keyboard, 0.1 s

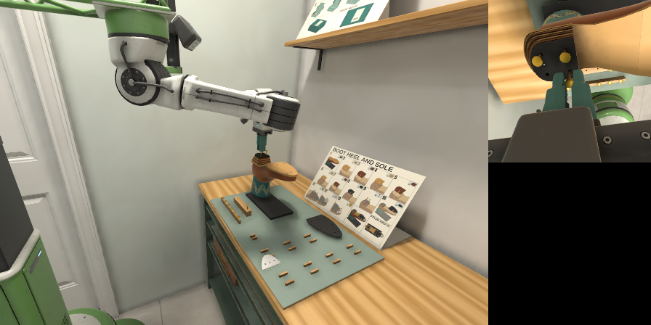R 85 290 984, 0 100 1, 44 1 -90, 11. Base. Camera 1365, 1 35 94, 100 -2 0

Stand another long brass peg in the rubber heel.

> f2 x5
